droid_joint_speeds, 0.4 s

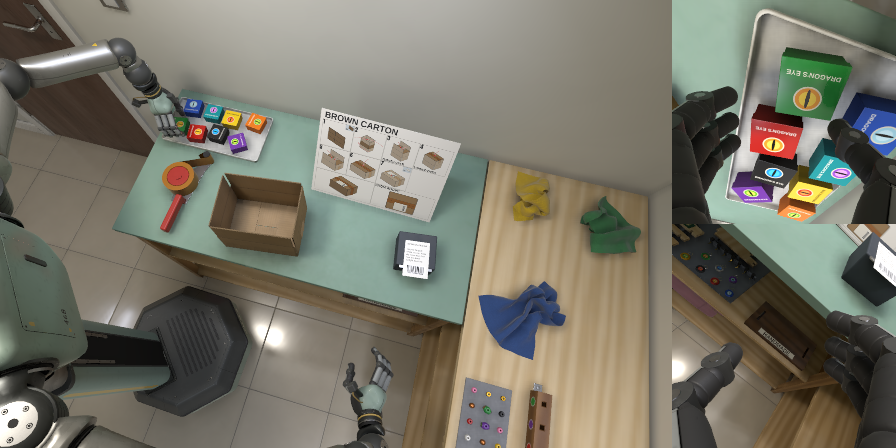R joints 68 53 -97 41 -30 60 96, 657 -426 90, 38 74 -56, 88 -10 46, 70, tips 0 -45 145, 23 43 147, 0 43 146, -23 43 147. L joints 63 78 -79 75 -68 8 -33, 465 578 70, 10 -15 -98, 50 86 -8, 76, tips 0 47 145, 23 -46 147, 0 -46 147, -23 -46 147. Torso joints 805. Base. Camera 583 -397 1224, 16 31 -94, 88 -47 0

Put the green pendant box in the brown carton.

[0.00, 0.00, 0.00, -0.01, 0.00, 0.00, 0.00, 0.44, 0.000, 0.000, 0.000, 0.000, 0.000, 0.000, 0.000, 0.000, 0.000, 0.000, 0.000, 0.000, -0.07, 0.08, -0.04, 0.07, 0.14, -0.13, -0.08, 0.39, 0.000, 0.000, 0.000, 0.000, 0.000, 0.000, 0.000, 0.000, 0.000, 0.000, 0.000, 0.000, 0.000, 0.000, 0.000, 0.000]
